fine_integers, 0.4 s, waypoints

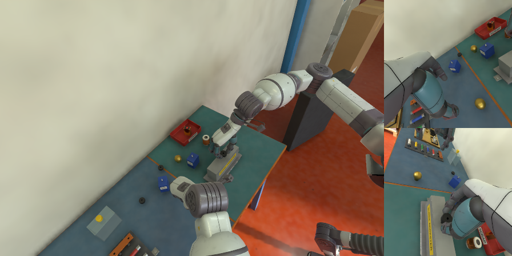R 730 -79 126, 0 1 -100, 71 71 0, 21, tips 21 36 153, 33 79 154, 9 77 155. L 766 202 180, 0 0 -100, -96 28 0, 48, tips 21 -11 153, 21 -104 154, 9 -54 92. Base. Camera 555 453 923, 35 -57 -74, -90 -42 -10
73016,-7926,12600,-11986,-28958,-116,2111,2137,3627,15316,3341,7873,15426,868,7683,15454,76579,20174,18017,18888,-25079,58,4805,2124,-1087,15328,2101,-10432,15412,887,-5431,9241,0,0,0

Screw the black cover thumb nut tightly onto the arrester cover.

73021,-7891,12119,-12000,-28959,-126,561,2387,5632,14712,3232,6561,14999,816,6877,15143,76576,20205,18024,18906,-25078,47,4807,2176,-1084,15249,2095,-10454,15411,888,-5444,9201,3,-1,0
